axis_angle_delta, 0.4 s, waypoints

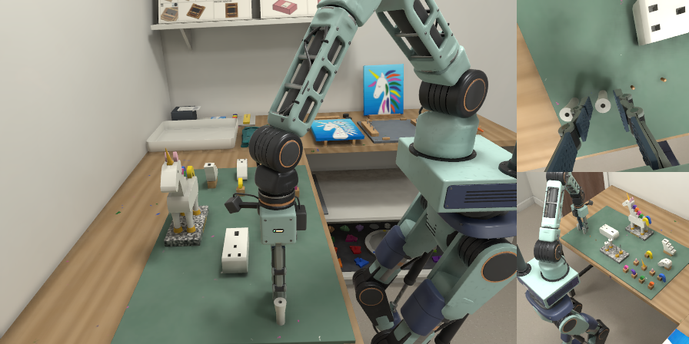R 445 284 58, 0 0 -100, 1 -100 0, 39. Base. Camera 453 825 547, 3 -91 -42, -100 -2 -4

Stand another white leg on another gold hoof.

position: 0.0 0.0 0.0; rotation: 0.13 -0.05 0.99 0.3; gripper: 1.6
base: 0.0 0.1 0.0
